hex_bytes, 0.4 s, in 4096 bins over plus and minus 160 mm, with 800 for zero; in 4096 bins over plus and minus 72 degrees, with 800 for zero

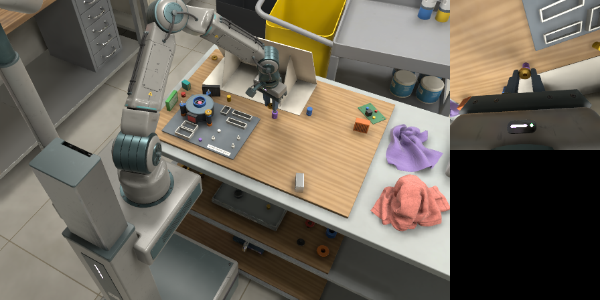R 130 1081 1111, 11 99 12, -73 0 68, 25. Base. Camera 1180, -3 77 64, 100 3 0

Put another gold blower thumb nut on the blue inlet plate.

979C637447E5803789DCA800800800
